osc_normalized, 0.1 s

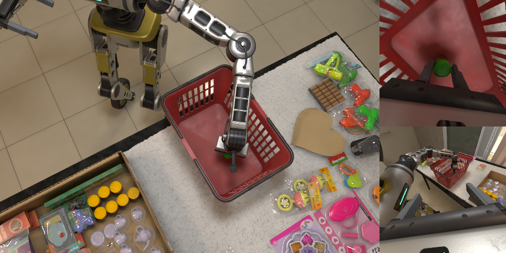R 280 -55 506, -4 89 -45, 99 10 11, 110. L 389 566 66, -1 -1 -100, 2 -100 1, 42. Camera 731 509 1241, -33 -9 -94, -28 96 0

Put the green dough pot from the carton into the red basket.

[0.000, 0.000, 0.000, 0.000, 0.000, 0.000, -1.00, 0.000, 0.000, 0.000, 0.000, 0.000, 0.000, -0.10]
